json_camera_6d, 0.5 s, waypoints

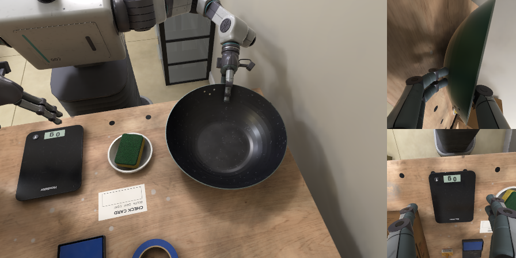R -424 -20 605, -2 53 85, 98 -16 12, 126, tips 0 -75 146, 12 74 147, -12 74 147. L 108 -98 774, -9 99 -8, -2 -8 -100, 1, tips 0 5 145, 12 -13 146, -12 -13 146. Camera 1293, 2 -53 -85
{"right": {"position": [-0.424, -0.020, 0.605], "rotation": [-0.200, -0.834, 0.514, 0.980, -0.161, 0.120], "gripper": 0.126, "thumb": [0.000, -0.075, 0.146], "index": [0.012, 0.074, 0.147], "middle": [-0.012, 0.074, 0.147]}, "left": {"position": [0.108, -0.098, 0.774], "rotation": [0.995, 0.092, -0.025, -0.018, -0.078, -0.997], "gripper": 0.001, "thumb": [0.000, 0.005, 0.145], "index": [0.012, -0.013, 0.146], "middle": [-0.012, -0.013, 0.146]}}

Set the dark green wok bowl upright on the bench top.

{"right": {"position": [-0.425, -0.022, 0.604], "rotation": [-0.200, -0.833, 0.515, 0.980, -0.161, 0.119], "gripper": 0.126, "thumb": [0.000, -0.075, 0.146], "index": [0.012, 0.074, 0.147], "middle": [-0.012, 0.074, 0.147]}, "left": {"position": [0.107, -0.096, 0.780], "rotation": [0.996, 0.089, -0.027, -0.017, -0.110, -0.994], "gripper": 0.000, "thumb": [0.000, -0.012, 0.135], "index": [0.012, 0.007, 0.137], "middle": [-0.012, 0.006, 0.138]}}
